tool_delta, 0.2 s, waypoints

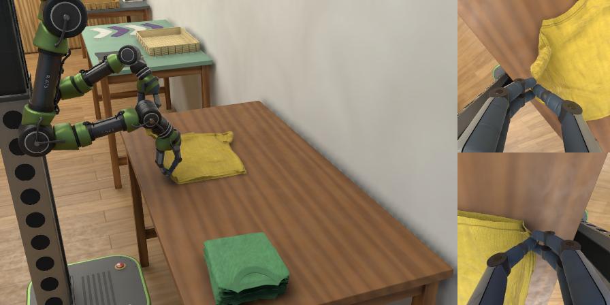R -228 826 1591, -7 100 1, -85 -5 -53, 0, tips 0 -4 145, 12 6 147, -12 2 147. L -326 725 1887, -4 100 -2, 94 3 -35, 0, tips 0 7 146, 12 -5 148, -12 -4 147. Base. Camera 876, -1 43 90, 100 3 0

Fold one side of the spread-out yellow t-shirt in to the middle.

R504486489496497498500t500515492i500488494m500489494 L514515493503498497500t500484491i500514493m500514493 B500500500
